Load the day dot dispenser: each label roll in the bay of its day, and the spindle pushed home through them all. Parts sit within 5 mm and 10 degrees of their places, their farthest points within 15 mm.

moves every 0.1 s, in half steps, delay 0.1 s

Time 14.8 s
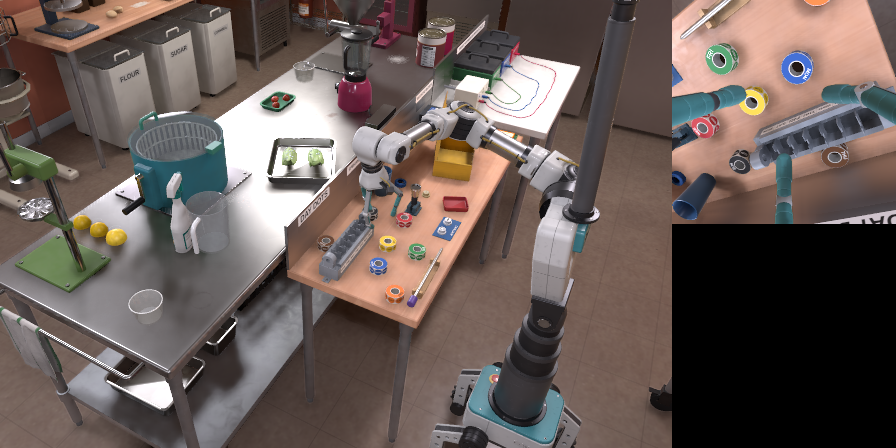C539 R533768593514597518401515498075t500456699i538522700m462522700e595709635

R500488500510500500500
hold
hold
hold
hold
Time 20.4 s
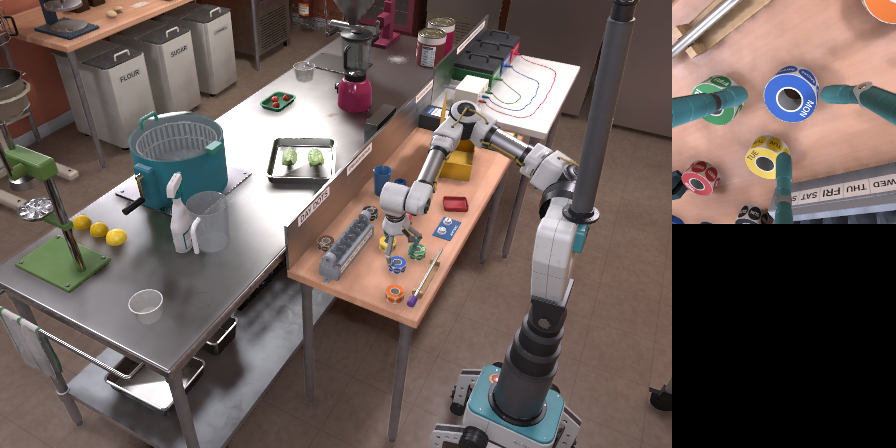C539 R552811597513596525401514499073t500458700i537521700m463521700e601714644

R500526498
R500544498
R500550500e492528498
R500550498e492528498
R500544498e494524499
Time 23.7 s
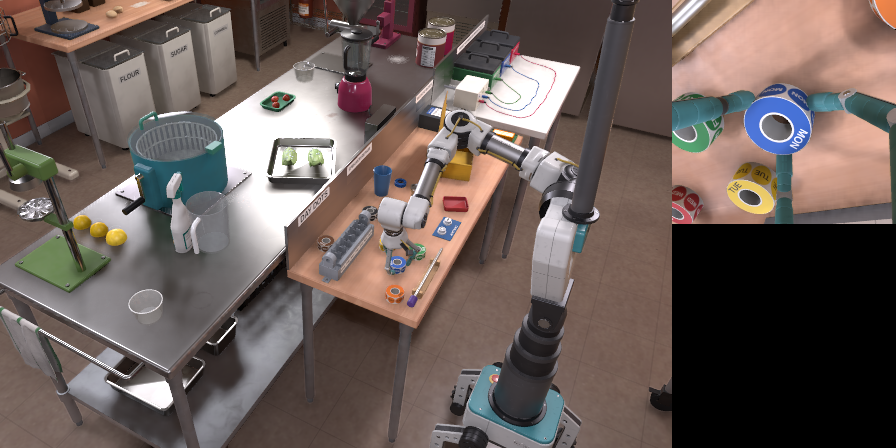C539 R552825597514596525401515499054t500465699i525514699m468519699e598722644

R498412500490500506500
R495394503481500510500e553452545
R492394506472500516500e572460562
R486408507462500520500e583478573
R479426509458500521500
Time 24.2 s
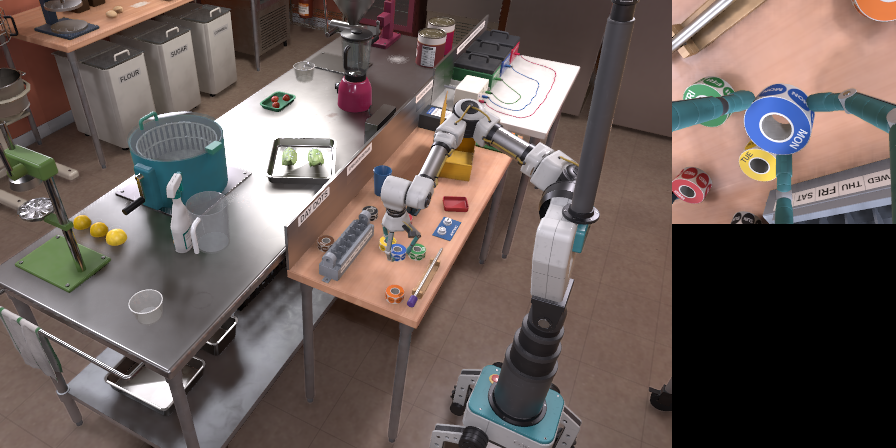C539 R551809597509598516400509498054t500465699i525514699m468519699e606714650

R473442510458500523500
R467454509458500523500
R463462508458500523500
R457470506458500523500
R453476507458500523500
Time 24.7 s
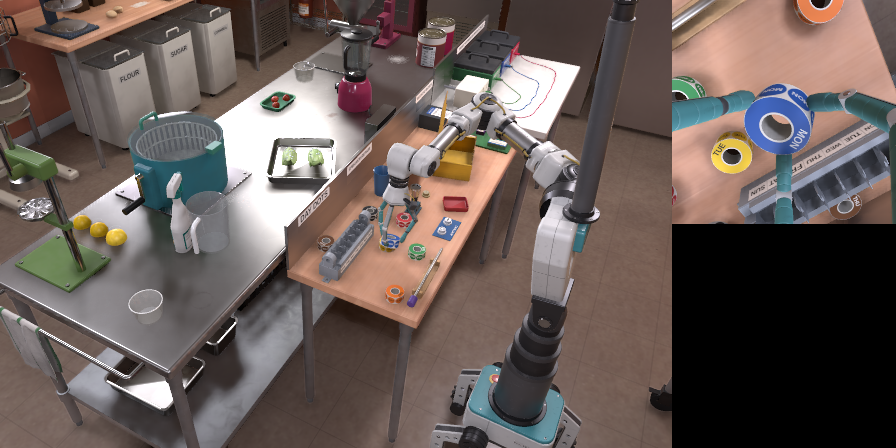C539 R544797597493599486400492498054t500465699i525514699m468519699e622717663

R449482506458500523500
R445486506458500523500e535550525
R441488505457500525500
R437492504457500525500
R433496505457500525500
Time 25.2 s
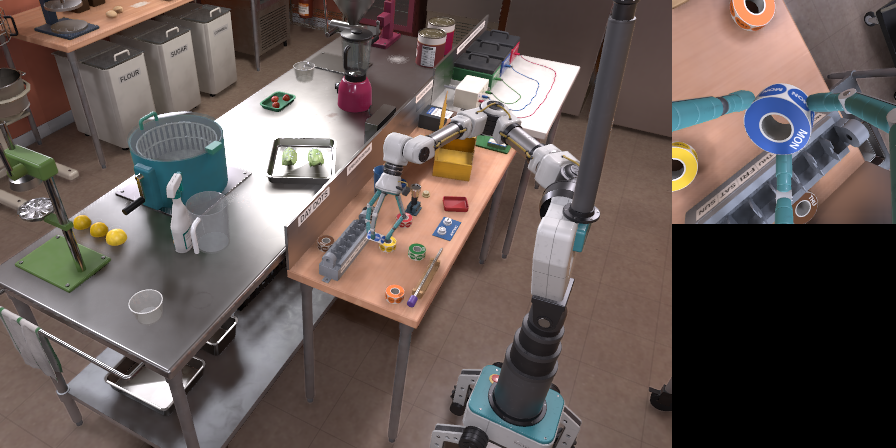C539 R533793597479589459403478502054t500465699i525514699m468519699e631727670

R431500504458500523500
R427502503458502523500
R428506501458502523500
R426510499457502525500
R428516499457500525500
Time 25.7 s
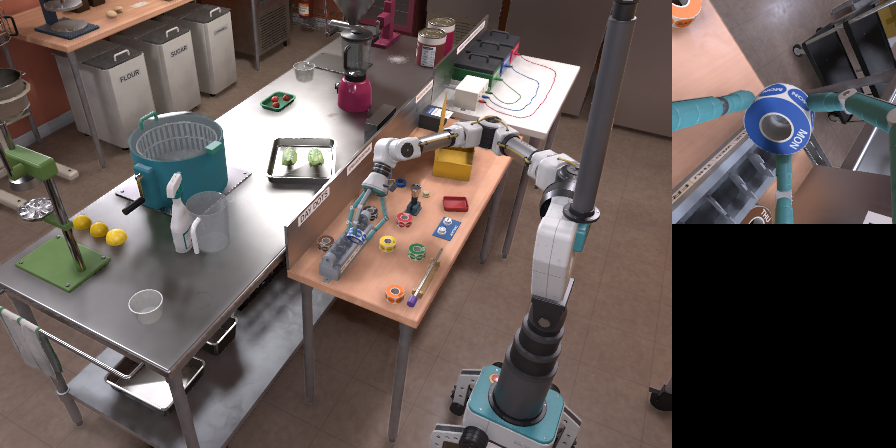C539 R517791597464565433408462512054t500465699i525514699m468518699e631742670

R430522500457500525500e471594466
R441528498460500521500
R455532500464502520500
R472528497474502514500
R488516499486502509500
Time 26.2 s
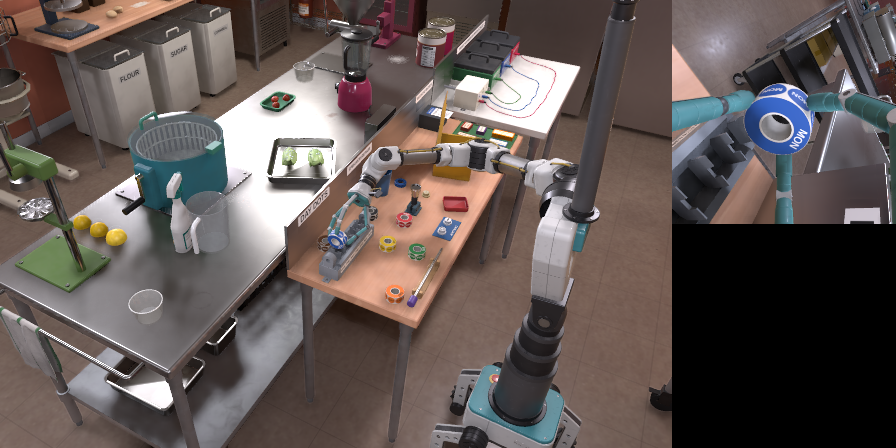C539 R502794596456536417415454525054t500465699i525514699m468518699e625760664

R497504497t500513497i483492495
hold
hold
hold
R501510496498500501500
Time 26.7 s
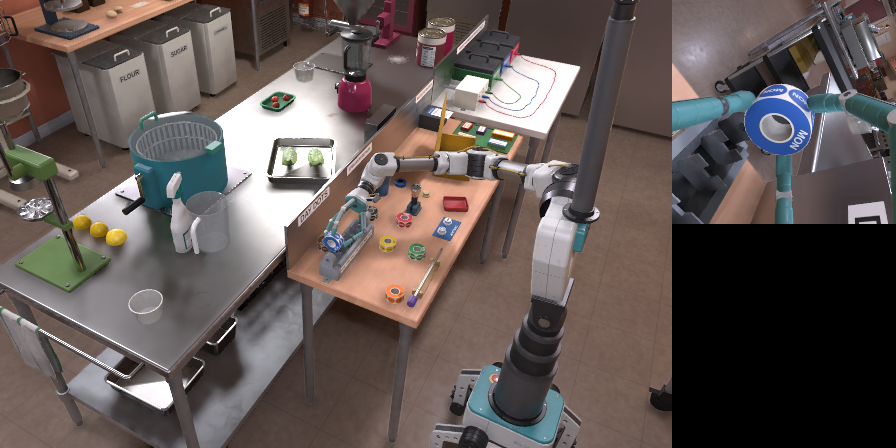C539 R500796596454529416417452529054t500466699i524515699m467519699e625765661

R501520494495500503500
R501536494
R501542496
R501546496
R501548496
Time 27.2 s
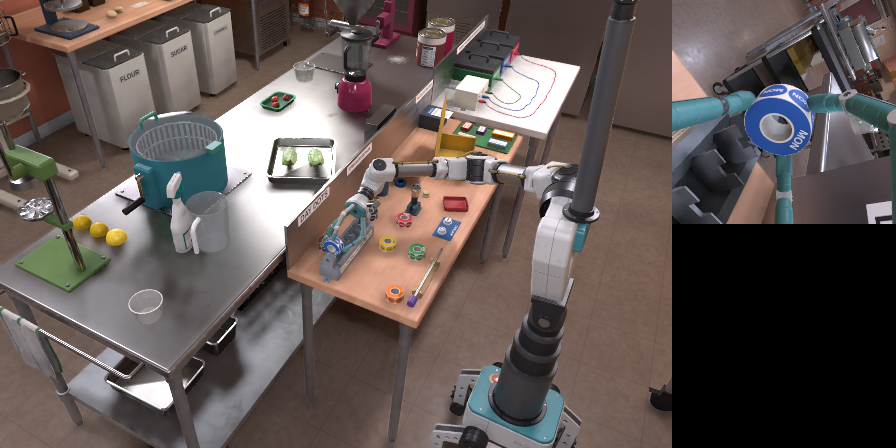C539 R500802596454526415418452530054t500466699i524515699m467519699e625769660

R501540496
R501530496t500509498i488493497m514492497
R500516498t500503499i496498499m505497499
Rt500499500i501500500m499500500
Rt500499500i501501500m499501500
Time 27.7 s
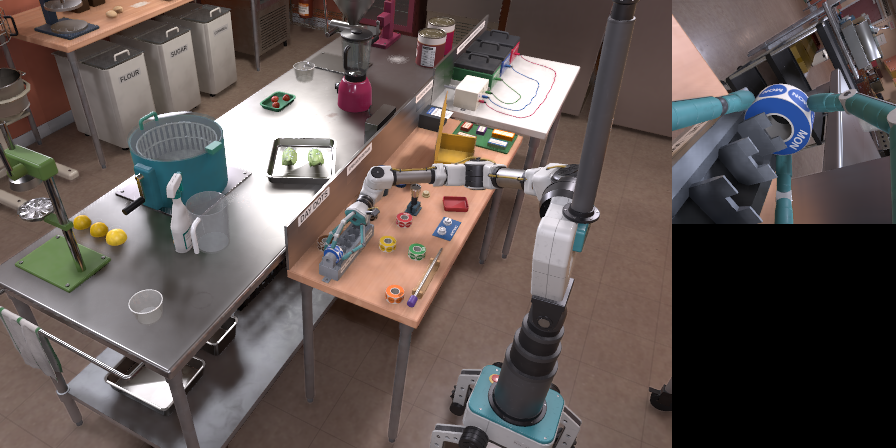C539 R500809596454526415418452530055t500465698i525515699m467519699e624774657

Rt500499500i501501500m498501500
Rt500498500i502501500m498501500
Rt500494500i506504500m494502500
Rt500494501i510505500m493503500
Rm492503500
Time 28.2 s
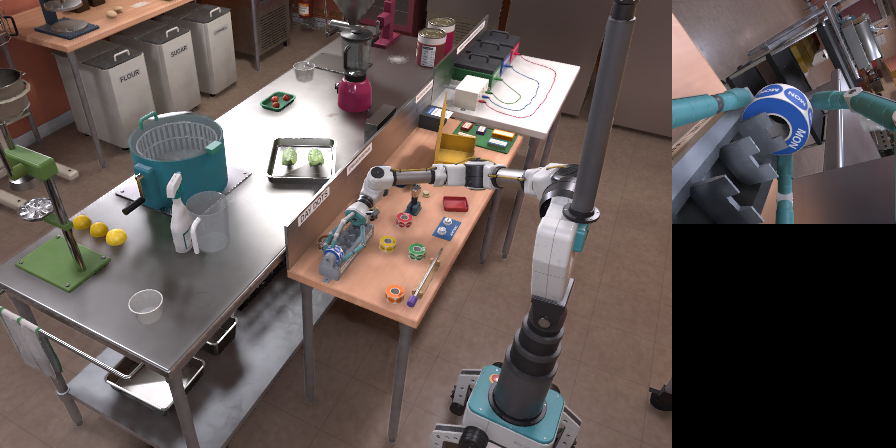C539 R500809596454526415418452530065t500460698i530518699m465521699e624774657

Rt500497501
Rt500498500m494501500
R501488496t500498500m496500500e497492503
R501470496t500499500m499499500e500484508
R502444499505502497500t500503500i497498500m503498500e503460521
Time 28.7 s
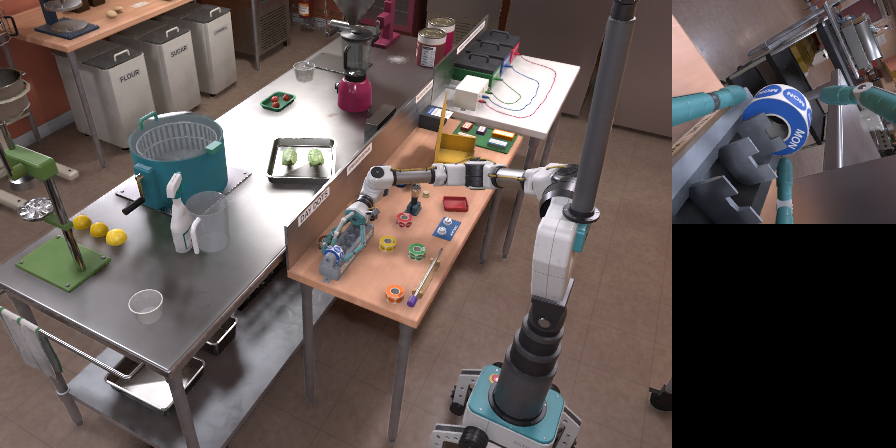C539 R500809596454526415418452530077t500456699i536521699m458524699e624773657

R504414499515504489500t500509499i491494499m511494499
R510404502525506481500t500514498i484491497m517490498
R514408501533506475500t500497501i505503501m501500501
R519428505536508471500t500492501
R522444509538508470500
